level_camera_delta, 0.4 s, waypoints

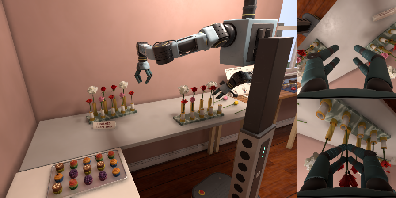R 479 440 1204, -40 72 57, -66 21 -72, 0, tips 19 -6 130, 19 7 130, -19 10 131, -19 -8 131. L -41 307 1165, 0 100 0, -95 0 32, 35, tips 18 25 131, 19 -26 131, -19 -25 131, -19 26 131. Base. Camera 1442, -1 35 94, 100 3 0

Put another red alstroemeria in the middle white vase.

R429508506483506517500t500502499i500496498m500495498r500506497 L500500500500500500501t500501500i500500500m500500500r500500500 B500500500
